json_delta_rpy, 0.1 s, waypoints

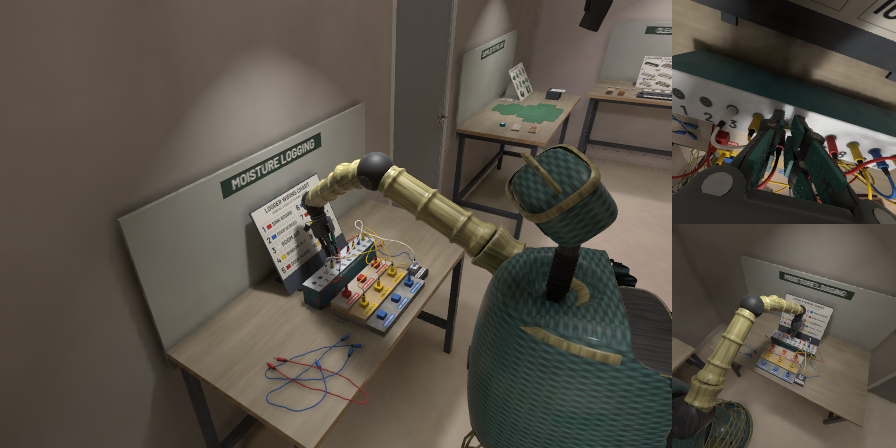R 773 -557 144, -36 11 -93, -26 -96 -1, 11. Base. Camera 228 808 1166, 31 -80 -52, -94 -33 -5

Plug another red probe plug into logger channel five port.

{"arm": {"position": {"x": 0.5, "y": -0.3, "z": -6.2}, "rotation": {"roll": -0.2, "pitch": 0.3, "yaw": -0.2}, "grip": 0.00}}
